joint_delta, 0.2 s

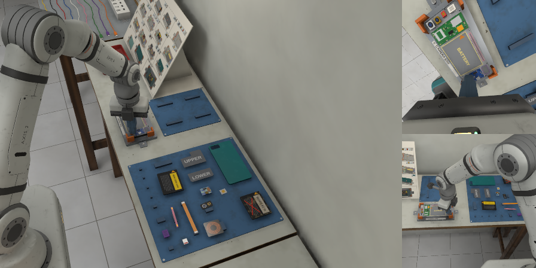R joints -44 33 109 0 39 -23, 427 350 35, 0 -1 -100, 92 -40 0, 0. Torso joints 440. Camera 291 -598 965, 26 66 -71, 94 -35 2

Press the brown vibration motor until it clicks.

R500507500500494500500
